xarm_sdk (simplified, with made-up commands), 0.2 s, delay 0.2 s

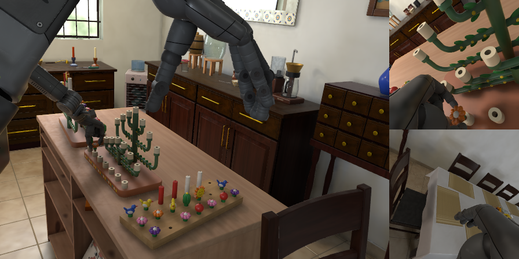R 438 -319 535, 0 0 -100, 100 0 0, 96, tips 15 -12 123, 21 106 124, 4 106 125, -13 107 122, -28 104 102. L 218 645 80, 0 0 -100, -68 -74 0, 16, tips 16 -25 124, 16 -67 125, 7 -45 63, -10 -43 56, -22 -42 51. Base. Camera 352 -688 637, 19 92 -34, 98 -17 8
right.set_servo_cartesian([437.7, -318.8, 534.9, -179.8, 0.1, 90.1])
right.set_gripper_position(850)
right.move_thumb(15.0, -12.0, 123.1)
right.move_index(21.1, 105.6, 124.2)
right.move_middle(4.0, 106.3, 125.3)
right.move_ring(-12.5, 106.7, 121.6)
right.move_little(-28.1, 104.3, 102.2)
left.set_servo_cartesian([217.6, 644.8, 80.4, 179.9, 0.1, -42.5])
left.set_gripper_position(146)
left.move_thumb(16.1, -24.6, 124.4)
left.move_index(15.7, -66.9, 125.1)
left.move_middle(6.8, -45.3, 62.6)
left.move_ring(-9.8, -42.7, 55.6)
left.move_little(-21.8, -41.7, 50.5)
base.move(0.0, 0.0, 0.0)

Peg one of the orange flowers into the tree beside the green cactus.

right.set_servo_cartesian([437.6, -318.8, 535.0, -179.8, 0.1, 90.1])
left.set_servo_cartesian([217.5, 644.2, 70.4, 179.9, 0.0, -42.5])
left.set_gripper_position(12)
left.move_thumb(17.1, -35.6, 122.2)
left.move_index(16.2, -57.0, 122.7)
left.move_middle(6.8, -44.5, 63.1)
left.move_ring(-9.9, -42.9, 55.3)
left.move_little(-21.1, -40.9, 51.2)
base.move(-0.1, 0.1, 0.0)
